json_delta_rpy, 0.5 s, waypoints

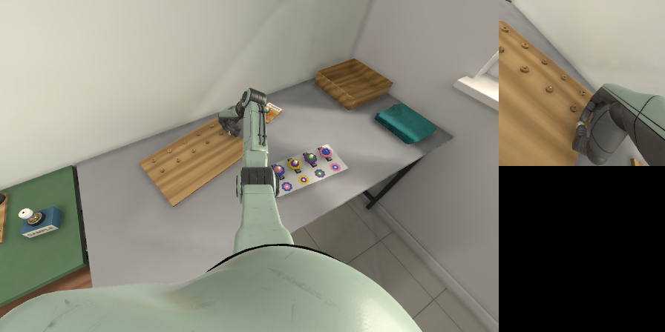R 710 399 17, 0 0 -100, 34 94 0, 1, tips 22 40 129, 25 68 130, 8 52 85, -13 48 75. Base. Head 24 54. Camera 97 30 740, 54 24 -81, 41 -91 0

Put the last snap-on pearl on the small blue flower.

{"arm": {"position": {"x": 7.4, "y": -49.1, "z": 33.1}, "rotation": {"roll": 0.0, "pitch": -0.1, "yaw": 0.0}, "grip": 0.00, "thumb": {"thumb_x": 0.8, "thumb_y": 7.0, "thumb_z": -3.0}, "index": {"index_x": 1.0, "index_y": -5.9, "index_z": -2.8}, "middle": {"middle_x": 0.1, "middle_y": 0.1, "middle_z": -8.0}, "ring": {"ring_x": 0.0, "ring_y": 1.4, "ring_z": -6.0}}}
